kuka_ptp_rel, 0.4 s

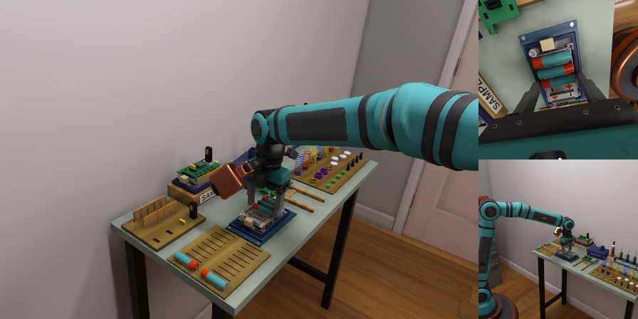R joints 17 8 103 0 68 -115, 692 -194 832, 0 0 -100, -99 -14 0, 74. Camera 201 407 1348, 63 -64 -45, -69 -72 6

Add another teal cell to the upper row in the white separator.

PTP_REL {A1 -5.02, A2 -1.87, A3 -0.09, A4 -0.01, A5 1.97, A6 5.02}
